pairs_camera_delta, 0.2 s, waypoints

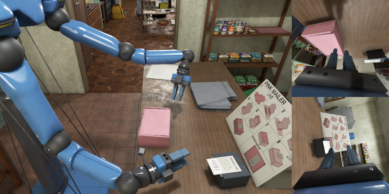R 140 220 743, 89 -28 37, -3 -83 -56, 40. L 161 5 1069, -24 97 5, 87 24 -43, 22. Base. Camera 1571, -2 -83 -56

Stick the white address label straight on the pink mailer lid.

R: position x=+0 y=+1 z=-1 rotation rx=+0.1 ry=+0.0 rz=-0.1 grip=+1 | L: position x=-1 y=+1 z=-2 rotation rx=+0.1 ry=+0.0 rz=+0.0 | base forward=-6 left=-38 turn_left=+3.1
